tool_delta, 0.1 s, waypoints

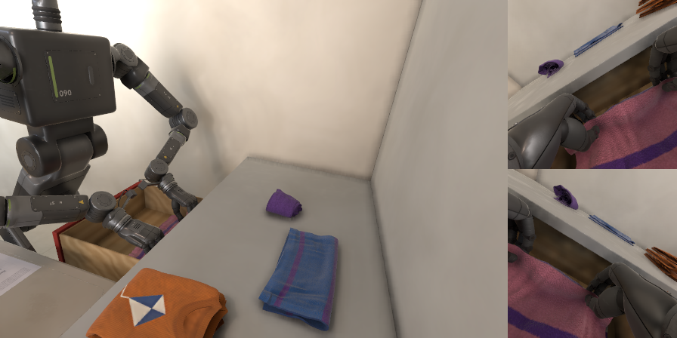R -236 599 671, 33 94 6, 91 -30 -29, 0, tips 17 43 122, 22 59 126, 4 56 126, -13 50 122, -27 52 109. L -190 597 832, 19 96 -22, -92 25 29, 3, tips 17 -43 121, 21 -61 125, 4 -61 125, -12 -56 122, -27 -58 109. Base. Camera 1304, 4 40 92, 100 -9 0

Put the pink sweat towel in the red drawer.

R499504503494500499500t501516493i499485495m501493497r500500500l500500500 L500500501501501500497t501489496i499512496m500506498r499499500l500500500 B500500500
